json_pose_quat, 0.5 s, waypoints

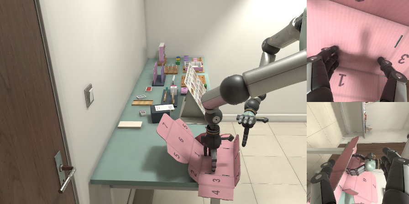R 322 -109 103, 19 96 -20, 4 20 98, 119, tips 0 -69 145, 23 68 147, 0 67 147, -23 68 147. L 468 23 19, 0 -1 -100, -18 98 -1, 100, tips 0 60 145, 23 -57 147, 0 -58 147, -23 -58 146. Base. Camera 429 1162 814, 24 -89 -40, -97 -24 -5
{"right": {"position": [0.322, -0.109, 0.103], "rotation": [0.060, 0.076, 0.771, 0.629], "gripper": 0.119, "thumb": [0.000, -0.069, 0.145], "index": [0.023, 0.068, 0.147], "middle": [0.000, 0.067, 0.147], "ring": [-0.023, 0.068, 0.147]}, "left": {"position": [0.468, 0.023, 0.019], "rotation": [0.000, -0.092, 0.996, -0.004], "gripper": 0.100, "thumb": [0.000, 0.060, 0.145], "index": [0.023, -0.057, 0.147], "middle": [0.000, -0.058, 0.147], "ring": [-0.023, -0.058, 0.146]}, "base": [0.000, 0.000, 0.000]}

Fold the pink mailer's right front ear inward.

{"right": {"position": [0.338, -0.183, 0.094], "rotation": [0.026, 0.036, 0.779, 0.626], "ring": [-0.023, 0.067, 0.147]}, "left": {"position": [0.465, 0.025, 0.011], "rotation": [-0.001, -0.089, 0.996, 0.005], "thumb": [0.000, 0.060, 0.146], "middle": [0.000, -0.057, 0.147], "ring": [-0.023, -0.056, 0.147]}}
